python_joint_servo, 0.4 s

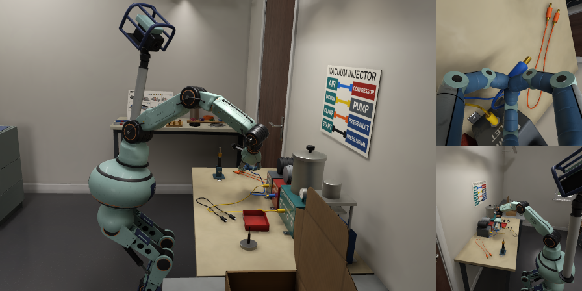R joints 35 44 65 35 89 -77, 497 -201 918, -1 61 -79, 84 43 32, 0, tips 0 -8 133, 6 4 130, -7 7 134. Torso joints 196. Base. Camera 206 -1767 1439, 9 96 -25, 100 -8 4
arm.servo_j([0.604, 0.760, 1.131, 0.617, 1.554, -1.349])
arm.gripper.move(0.000)
arm.move_thumb(0.000, -0.008, 0.133)
arm.move_index(0.006, 0.004, 0.130)
arm.move_middle(-0.007, 0.007, 0.134)
torso.move(0.196)
base.move(0.000, 0.000, 0.000)

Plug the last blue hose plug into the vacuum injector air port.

arm.servo_j([0.696, 0.747, 1.202, 0.725, 1.419, -1.224])
arm.gripper.move(0.007)
arm.move_thumb(0.000, 0.009, 0.119)
arm.move_index(-0.009, -0.005, 0.115)
arm.move_middle(0.014, -0.008, 0.112)
